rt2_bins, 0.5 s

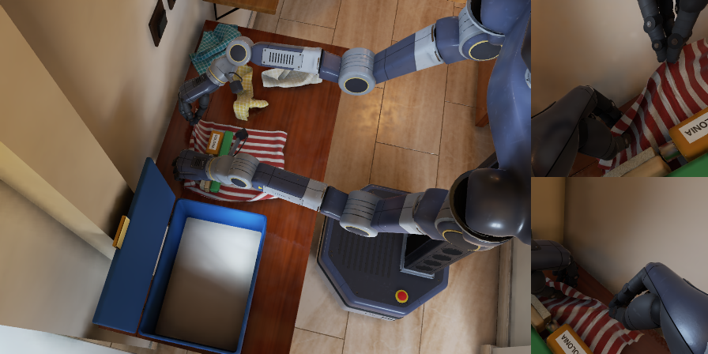R 717 -32 91, 5 41 -91, 90 38 22, 0, tips 16 40 125, 21 49 125, 7 46 125, -12 47 121, -28 49 109. L 705 83 32, 33 -9 -94, -94 4 -33, 6, tips 15 -34 124, 21 -57 125, 4 -54 125, -13 -49 122, -28 -54 109. Base. Camera 402 538 1233, 7 -37 -93, -97 -23 2

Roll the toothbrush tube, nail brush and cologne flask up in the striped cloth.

0 128 128 128 128 128 128 255 128 128 128 128 128 128 128 128 128 128 128 128 128 128 128 127 128 128 128 128 128 255 128 123 128 128 134 128 128 132 128 128 128 128 128 130 128 128 128 128
